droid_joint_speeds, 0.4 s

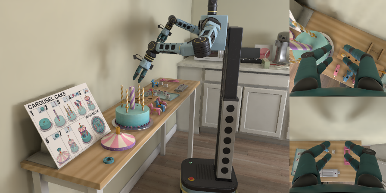R joints -21 70 37 123 -115 87 -57, 447 -452 1244, 48 -13 -86, -26 -97 0, 34, tips 19 -25 131, 19 25 131, -19 25 131, -19 -25 131. L joints 25 69 -37 112 -133 66 -43, 517 361 1096, 49 8 -87, 16 -99 -1, 27, tips 19 22 131, 19 -22 131, -19 -21 131, -19 21 131. Torso joints 914. Base. Camera 235 1983 1483, 14 -95 -29, -99 -14 0

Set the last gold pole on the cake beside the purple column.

[0.00, -0.01, 0.01, 0.01, 0.00, 0.01, 0.00, 0.69, 0.000, 0.000, 0.000, 0.000, 0.000, 0.000, 0.000, 0.000, 0.000, 0.000, 0.000, 0.000, 0.05, -0.12, -0.05, -0.04, -0.02, 0.02, -0.08, 0.75, 0.000, 0.000, 0.000, 0.000, 0.000, 0.000, 0.000, 0.000, 0.000, 0.000, 0.000, 0.000, 0.000, 0.000, 0.000, 0.000]
